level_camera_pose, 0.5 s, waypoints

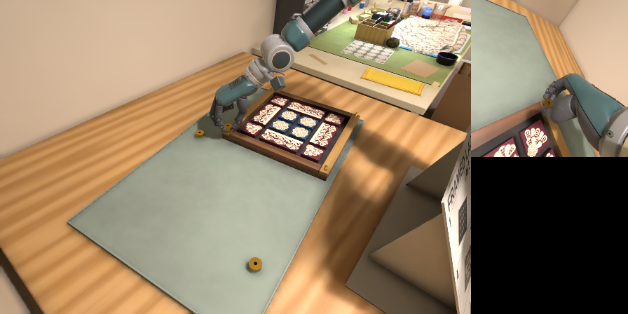R -2 469 659, -5 100 -1, -99 -5 -15, 16, tips 16 32 124, 24 61 125, 6 64 125, -10 43 56, -22 42 51. Base. Camera 522, 2 66 75, 100 -3 0
R499617415495600499401495485016t500500500i500500500m500500500r500500500l500500500 B500500500

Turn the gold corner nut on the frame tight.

R500617415496600500400496506001t500511497i499493498m500492497r500500501l501499501
